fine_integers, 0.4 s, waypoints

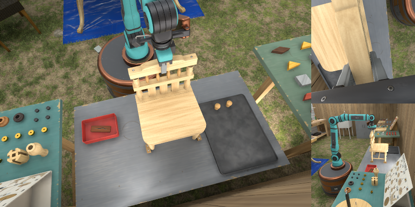R 370 -547 399, 0 0 -100, -40 92 0, 28. Base. Camera 460 -1000 970, -13 45 -88, 98 18 -6
36957,-54688,39901,6440,-30741,47,2772,0,0,0

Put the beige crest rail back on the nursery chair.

36965,-54662,38835,6572,-30730,33,131,4,1,-1
